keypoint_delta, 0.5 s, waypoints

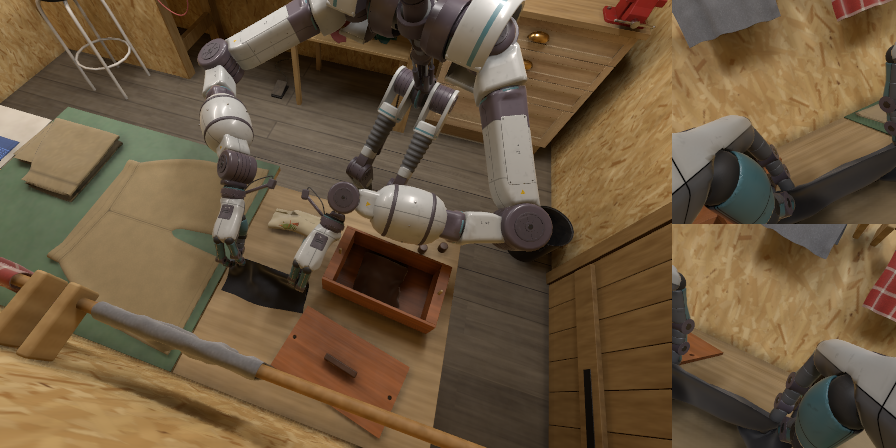R -254 828 343, 5 90 -44, -28 -41 -87, 0, tips 17 55 150, 32 64 154, 5 70 154. L -84 829 286, -30 90 -32, 28 40 87, 0, tips 22 -54 151, 30 -73 154, 6 -68 152. Camera 1690, 2 88 48, 100 -2 0

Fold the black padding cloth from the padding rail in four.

R514513537501501502501501502t508527487i496480490m501490495 L514514538500501503500501503t503474487i499521491m501505498
